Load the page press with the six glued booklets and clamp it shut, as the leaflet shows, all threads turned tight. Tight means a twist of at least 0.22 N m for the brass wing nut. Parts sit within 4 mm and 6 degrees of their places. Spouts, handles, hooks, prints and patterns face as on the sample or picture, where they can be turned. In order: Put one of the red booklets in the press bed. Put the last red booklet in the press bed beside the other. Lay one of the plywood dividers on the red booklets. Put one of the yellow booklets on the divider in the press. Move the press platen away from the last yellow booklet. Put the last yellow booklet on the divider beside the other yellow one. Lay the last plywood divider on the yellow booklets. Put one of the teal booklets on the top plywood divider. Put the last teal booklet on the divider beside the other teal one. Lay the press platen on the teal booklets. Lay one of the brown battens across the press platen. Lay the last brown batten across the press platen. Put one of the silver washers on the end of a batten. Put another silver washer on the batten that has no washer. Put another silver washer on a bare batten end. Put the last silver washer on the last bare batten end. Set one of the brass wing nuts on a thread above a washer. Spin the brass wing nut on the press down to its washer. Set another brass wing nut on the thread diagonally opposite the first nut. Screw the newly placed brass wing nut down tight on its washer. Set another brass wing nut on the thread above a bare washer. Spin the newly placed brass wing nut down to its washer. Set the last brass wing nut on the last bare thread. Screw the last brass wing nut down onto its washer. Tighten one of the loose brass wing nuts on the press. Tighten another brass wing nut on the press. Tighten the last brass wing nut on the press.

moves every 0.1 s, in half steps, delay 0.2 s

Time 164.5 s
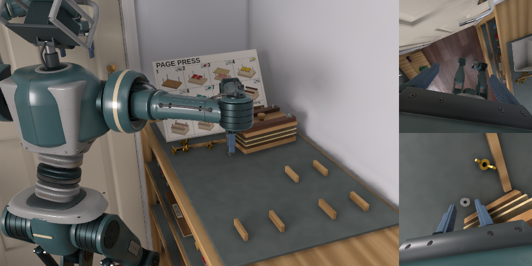C526 R524675574500600498494502600042e524608501 L386606641500600499596499473110e315563619

hold
hold
R500502500500500502477
hold
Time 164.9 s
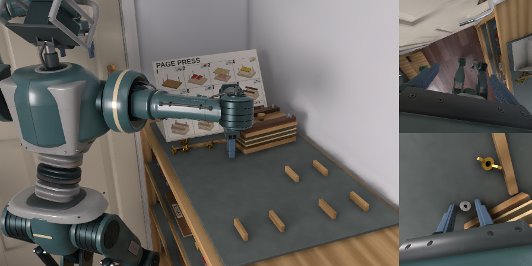C526 R524678574500600499494501600042e524608501 L386606641500600499596499473110e315563619

R500502500500500500500
hold
hold
hold
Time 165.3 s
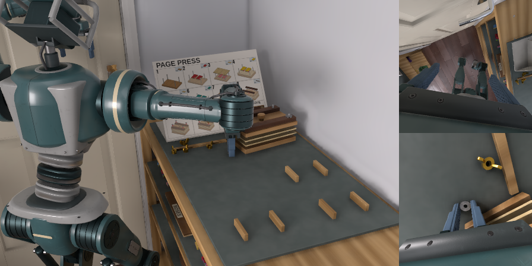C526 R524678574500600499494501600023e524607501 L386606641500600499596499473110e315563619

R500502502500500500494
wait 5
R500488500e500510496
R500470500e496508492
R500446500
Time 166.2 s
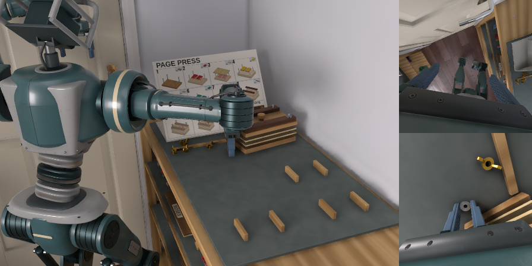C526 R524677574500600499494501600023e524608500 L386606641500600499596499473110e315563619

R498430498
R498422500
R500422502
R506424506500504500500
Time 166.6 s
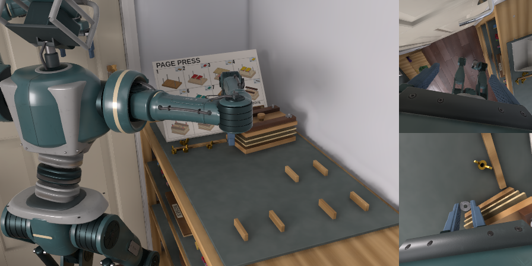C526 R524661574500600499494501600023e523608499 L386606641500600499596499473110e315563619

R514428514500508500500
R526436528500516502500
R540446544500526502500
R554466560500534500500
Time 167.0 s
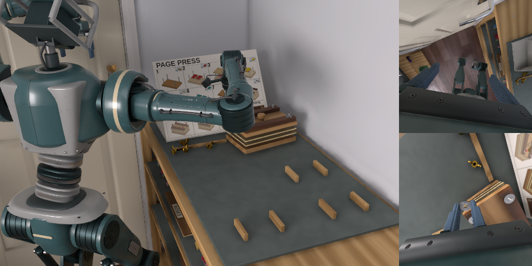C526 R527647577500600499501501600023e526609504 L386606641500600499596499473110e315563619

R566482570500540498500
R570494574500544498500
R570500576500546498500
R572502576500546498500e506498586
